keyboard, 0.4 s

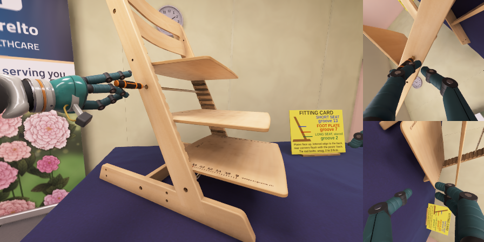R 389 121 292, -25 50 83, -16 -87 47, 46, tips 0 -32 145, 12 31 147, -12 31 146. L -175 -8 412, 52 -2 86, -58 72 37, 24, tips 0 3 147, 12 -12 154, -12 -64 152. Base. Head 0 9. Camera 360, 0 15 99, 100 0 0

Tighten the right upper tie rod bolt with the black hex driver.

L> d4 f4 s3 z5 thumb 0 0 1 index 0 4 -4
